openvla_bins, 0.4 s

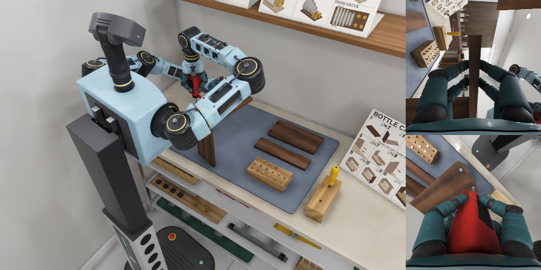R -33 -196 1423, 6 71 70, -100 9 -1, 15, tips 21 -15 128, 19 16 129, -19 16 129, -19 -18 129. L 107 -184 1603, 66 45 -61, -11 -74 -66, 9, tips 19 13 131, 19 -12 130, -19 -13 130, -19 12 130. Base. Camera 1291, -8 -70 -71

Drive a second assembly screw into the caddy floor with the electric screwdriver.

126 127 129 118 56 59 0 128 128 128 128 128 128 128 128 128 128 128 128 129 128 128 127 130 130 0 128 128 128 128 128 128 128 128 128 128 128 128 128 128 128
